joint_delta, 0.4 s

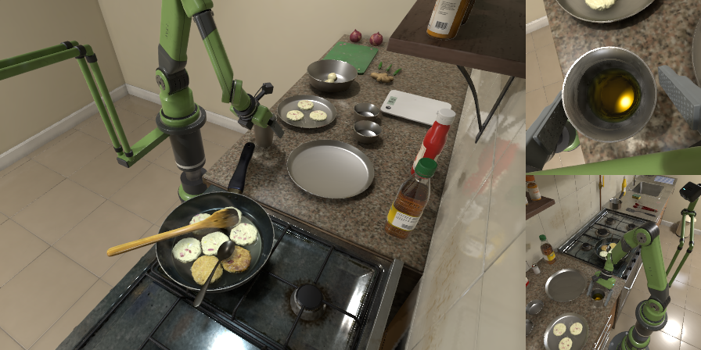R joints 16 21 132 37 56 22, 295 58 961, 6 59 -81, 99 -10 0, 104. Camera 704 -659 1561, -36 62 -70, 87 50 -1

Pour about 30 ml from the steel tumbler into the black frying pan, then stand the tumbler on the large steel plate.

R497522509533475475500
